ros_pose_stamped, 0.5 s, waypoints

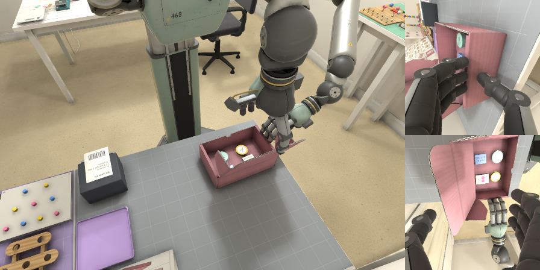R 587 -33 286, -8 11 -99, -99 6 9, 109, tips 0 -64 145, 23 63 147, 0 63 147, -23 63 147. L 490 106 70, -5 -85 -52, 3 52 -86, 12, tips 0 16 145, 23 -14 147, 0 -14 146, -23 -14 147. Base. Camera 846 -313 686, -58 27 -77, 45 89 -2
right_pose: {position: {x: 0.5870, y: -0.0326, z: 0.2860}, orientation: {x: -0.681, y: 0.729, z: 0.071, w: 0.008}}
right_gripper: {position: 0.1094}
right_thumb: {thumb_x: 0.0000, thumb_y: -0.0645, thumb_z: 0.1448}
right_index: {index_x: 0.0230, index_y: 0.0625, index_z: 0.1466}
right_middle: {middle_x: 0.0000, middle_y: 0.0626, middle_z: 0.1466}
right_ring: {ring_x: -0.0230, ring_y: 0.0634, ring_z: 0.1469}
left_pose: {position: {x: 0.4896, y: 0.1058, z: 0.0696}, orientation: {x: -0.026, y: -0.870, z: 0.492, w: 0.013}}
left_gripper: {position: 0.0121}
left_thumb: {thumb_x: 0.0000, thumb_y: 0.0158, thumb_z: 0.1449}
left_index: {index_x: 0.0230, index_y: -0.0141, index_z: 0.1467}
left_middle: {middle_x: 0.0000, middle_y: -0.0139, middle_z: 0.1465}
left_ring: {ring_x: -0.0230, ring_y: -0.0139, ring_z: 0.1465}
base: {forward: 0.0000, left: 0.0000, turn_left: 0.000}

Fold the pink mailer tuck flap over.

right_pose: {position: {x: 0.6386, y: -0.0246, z: 0.1940}, orientation: {x: -0.683, y: 0.730, z: 0.029, w: 0.016}}
right_gripper: {position: 0.1093}
right_thumb: {thumb_x: 0.0000, thumb_y: -0.0643, thumb_z: 0.1449}
right_index: {index_x: 0.0230, index_y: 0.0628, index_z: 0.1465}
right_middle: {middle_x: 0.0000, middle_y: 0.0631, middle_z: 0.1468}
right_ring: {ring_x: -0.0230, ring_y: 0.0633, ring_z: 0.1470}
left_pose: {position: {x: 0.4891, y: 0.1070, z: 0.0613}, orientation: {x: -0.022, y: -0.874, z: 0.485, w: 0.017}}
left_gripper: {position: 0.0004}
left_thumb: {thumb_x: 0.0000, thumb_y: 0.0155, thumb_z: 0.1454}
left_index: {index_x: 0.0230, index_y: -0.0062, index_z: 0.1438}
left_middle: {middle_x: 0.0000, middle_y: -0.0054, middle_z: 0.1436}
left_ring: {ring_x: -0.0230, ring_y: -0.0063, ring_z: 0.1442}
